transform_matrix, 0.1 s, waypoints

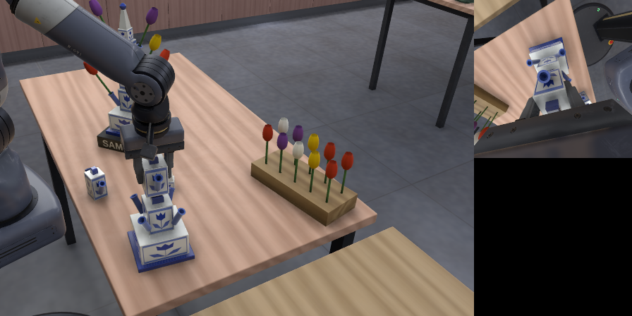R 302 -234 200, 7 16 -99, -92 39 0, 46. Base. Camera -129 -887 759, 59 58 -56, 72 -70 3
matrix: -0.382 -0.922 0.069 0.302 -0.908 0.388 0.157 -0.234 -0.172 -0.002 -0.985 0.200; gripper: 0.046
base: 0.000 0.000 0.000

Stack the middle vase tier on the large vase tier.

matrix: -0.382 -0.922 0.070 0.302 -0.908 0.388 0.157 -0.234 -0.172 -0.003 -0.985 0.188; gripper: 0.036
